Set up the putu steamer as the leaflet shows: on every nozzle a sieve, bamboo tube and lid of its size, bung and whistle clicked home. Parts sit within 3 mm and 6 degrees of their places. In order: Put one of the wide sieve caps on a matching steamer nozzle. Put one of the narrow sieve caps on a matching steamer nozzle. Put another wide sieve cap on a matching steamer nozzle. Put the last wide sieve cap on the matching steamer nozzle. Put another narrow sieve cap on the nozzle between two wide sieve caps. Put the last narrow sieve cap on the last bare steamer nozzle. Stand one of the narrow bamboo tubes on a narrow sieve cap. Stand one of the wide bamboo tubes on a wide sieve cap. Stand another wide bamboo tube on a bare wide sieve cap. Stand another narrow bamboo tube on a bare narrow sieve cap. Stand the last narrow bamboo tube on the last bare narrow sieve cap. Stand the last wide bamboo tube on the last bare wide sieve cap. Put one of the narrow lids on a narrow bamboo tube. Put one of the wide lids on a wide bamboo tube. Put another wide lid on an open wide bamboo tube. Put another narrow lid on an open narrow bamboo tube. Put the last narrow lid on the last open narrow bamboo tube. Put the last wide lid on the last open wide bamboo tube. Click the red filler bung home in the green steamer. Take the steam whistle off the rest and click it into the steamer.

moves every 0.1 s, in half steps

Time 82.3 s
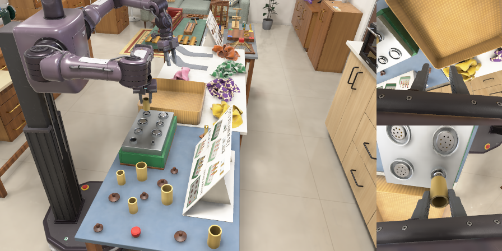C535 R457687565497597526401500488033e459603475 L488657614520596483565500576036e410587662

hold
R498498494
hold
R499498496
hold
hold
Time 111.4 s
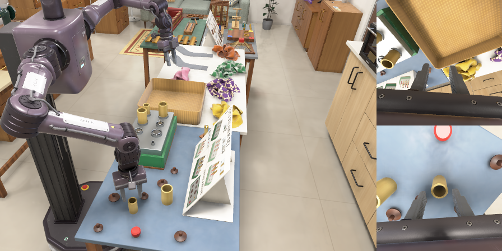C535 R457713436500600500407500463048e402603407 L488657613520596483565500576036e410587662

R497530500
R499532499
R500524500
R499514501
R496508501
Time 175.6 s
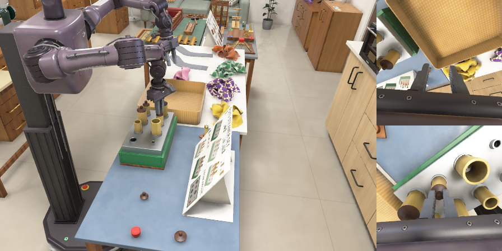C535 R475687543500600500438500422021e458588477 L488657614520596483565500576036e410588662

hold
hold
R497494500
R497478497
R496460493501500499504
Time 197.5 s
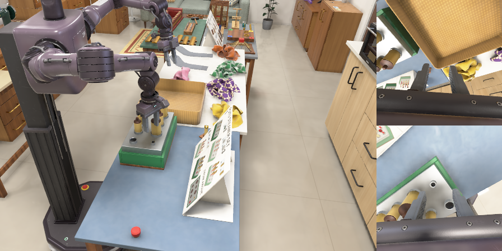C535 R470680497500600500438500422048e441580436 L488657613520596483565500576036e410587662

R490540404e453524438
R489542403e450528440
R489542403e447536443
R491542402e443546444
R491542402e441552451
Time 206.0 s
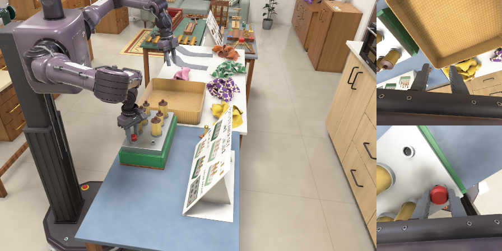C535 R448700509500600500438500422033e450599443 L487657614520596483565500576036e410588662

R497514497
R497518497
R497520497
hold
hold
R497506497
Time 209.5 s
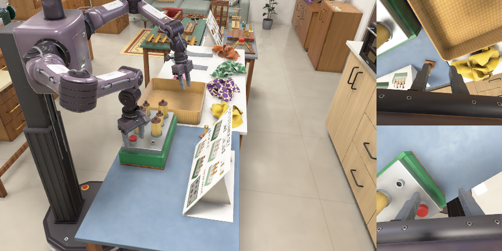C535 R454689486500600500438500422071e430594421 L508679587520597484564500577036e439588643

R523516411e439506455 L554556428
R521514421e448508466 L554556428
R517512432 L553556430501498499500
R512508447 L553558430
R506504465 L552556432499498499500
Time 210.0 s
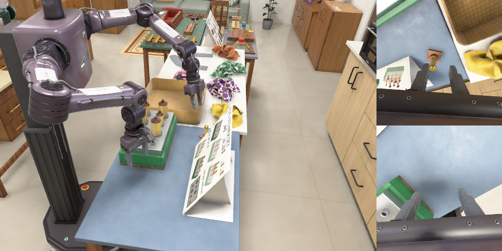C535 R460693465500600500438500422071e416596412 L523695567519597484563500578036e454598619

R502502485 L545552439
L539544450
L526534466
L515524481
L506512495
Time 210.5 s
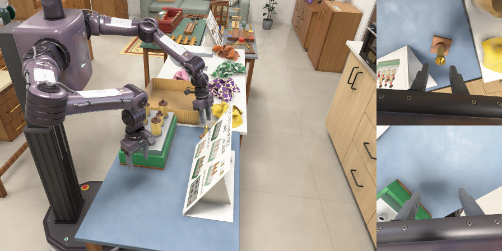C535 R461693463500600500438500422071e415596412 L533707554520597484563500578036e458609599

hold
hold
hold
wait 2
R497498503
R497498505 L496498504
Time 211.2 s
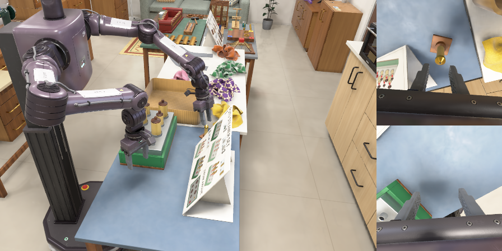C535 R460693463500600500438500422071e415596412 L533707554520597484563500578036e458609599

hold
hold
R499498501
hold
L496508504
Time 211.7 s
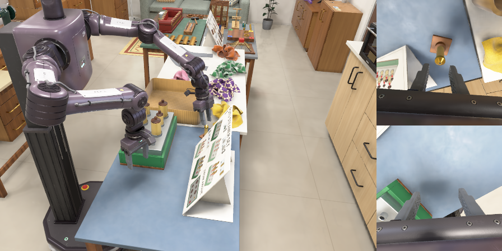C535 R461693463500600500438500422071e415596412 L533708554520597484562500578036e458609599

L494526505
L496534504
L497530503
L497520503
L497512503
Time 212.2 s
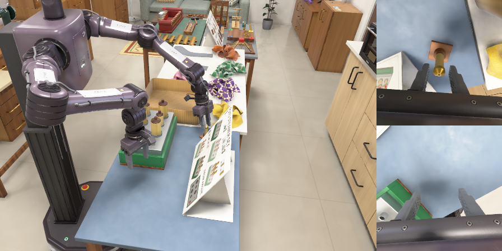C535 R461693463500600500438500422071e415596412 L533715555520597484563500578036e458614597

hold
hold
L497498503500500500482
hold
hold
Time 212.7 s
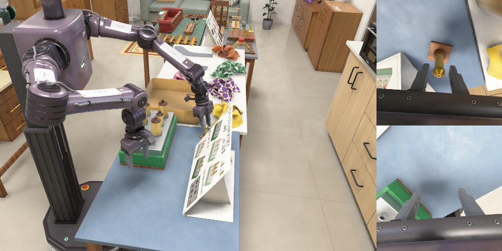C535 R461693463500600500438500422071e415596412 L533716554520597484563500578036e458615596

L494498502
hold
hold
L497498503500500500490
L497486503500500500490
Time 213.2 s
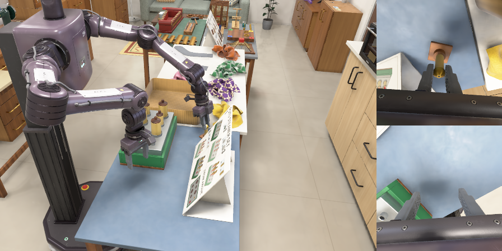C535 R461693463500600500438500422071e415596412 L533716555520597484563500578020e458615596

L496470501500500500490
L486460493
L469458482500502500500e503466521
L450458467500506500500e501460523
L435458453500508500500
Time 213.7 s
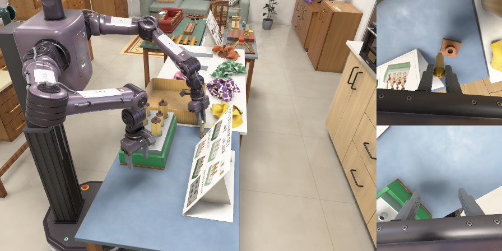C535 R460693463500600500438500422071e415597412 L525705549520597484565500576020e458606603

L425458446500508500500
L421460444500510500500
L424460444500510500500
L424462444499510501500
L423462443499510501500e501480489
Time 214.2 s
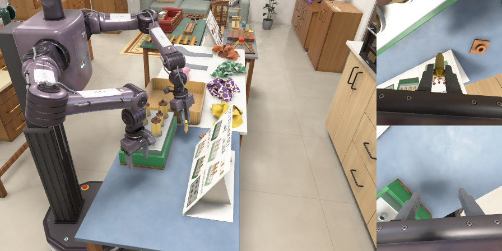C535 R461693463500600500438500422071e415597412 L505694533519596481571500570020e458600606

Re504494502 L423462443500508500500e503478482
L421462444501508501500e503480473
L423462443500510500500
L423468443500510500500
L423468443499510501500
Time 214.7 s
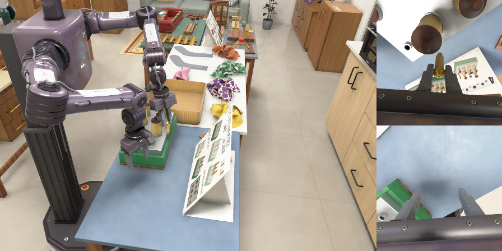C535 R460693463500600500438500422071e416596412 L484685516517597480577500564020e458594600

L425474446499508501500
L434484452500506500500e501494456
L450498464500506500500e500494460
L469510480500504500500e500506473
L486512493
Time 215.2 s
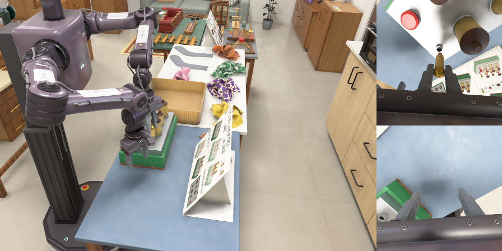C535 R460693463500600500438500422071e416596412 L470684506516597480580500560020e459594591

L494506500
hold
hold
L497500503
L497510503
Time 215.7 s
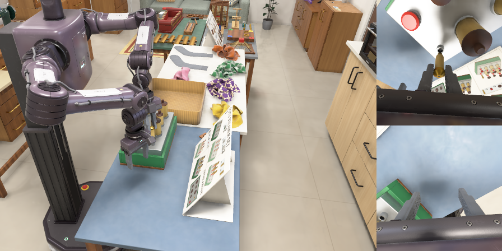C535 R460693463500600500438500422071e416596412 L470685506516597479580500560020e459594591

L498520504
L500520503
L499516501
L499512501
L497510503
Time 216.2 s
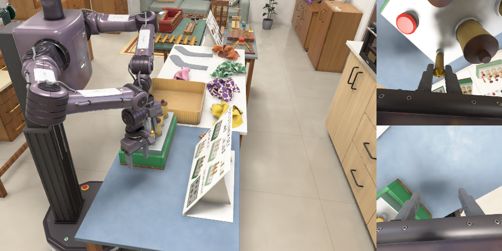C535 R461693463500600500438500422071e416596412 L470690506516597479580500560020e459597590

L497510503
L497510503
L499508501
L499506501
L499510501
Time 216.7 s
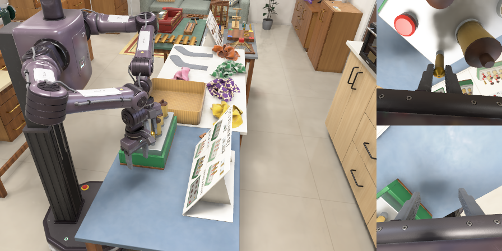C535 R460693463500600500438500422071e416596412 L470691506516597479580500560020e459599590

L499514501
hold
L497512503
hold
hold
L497506503
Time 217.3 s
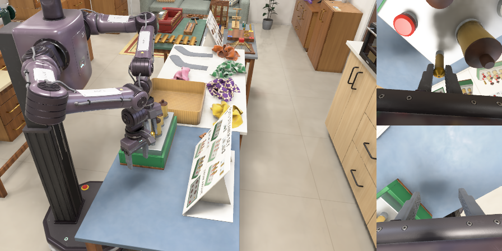C535 R460693463500600500438500422071e416596412 L470692506516596479580500560020e459599590

L497502503
L497498503
L496496501
hold
hold
L496496501500502500512
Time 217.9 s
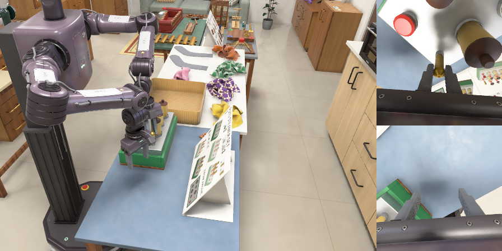C535 R461693463500600500438500422071e416596412 L470692506516597479580500560020e459599590

hold
L496496501500500500500
L497496503
hold
hold
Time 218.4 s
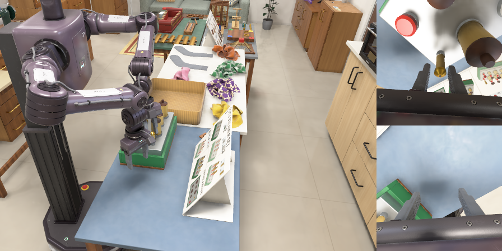C535 R460693463500600500438500422071e416596412 L470691506515597479580500559032e459599590

L500486503
L500464503e499476499
L503436500500500500538
L510412494
L522404486
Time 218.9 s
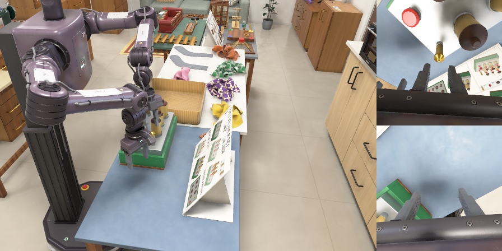C535 R460693463500600500438500422071e416596412 L472678505516597479580500560032e458591591

L532412482
L534430481e492464475
L528450483e492470475
L518468490
hold
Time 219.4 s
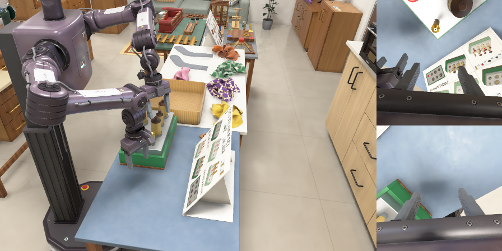C535 R461693463500600500438500422071e416596412 L480661500515597479580500560070e456582587

hold
L497500503
hold
hold
hold
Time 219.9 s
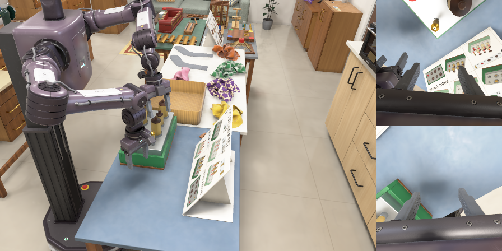C535 R461693463500600500438500422071e416596412 L480661500515597479580500560070e456582587

hold
hold
hold
hold
hold
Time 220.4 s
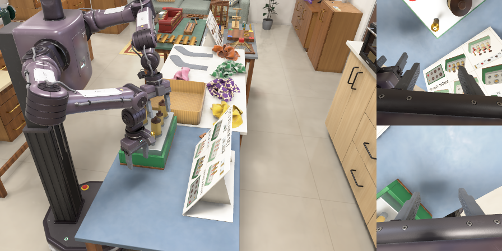C535 R461693463500600500438500422071e416596412 L480661500515597479580500560070e456582587

done
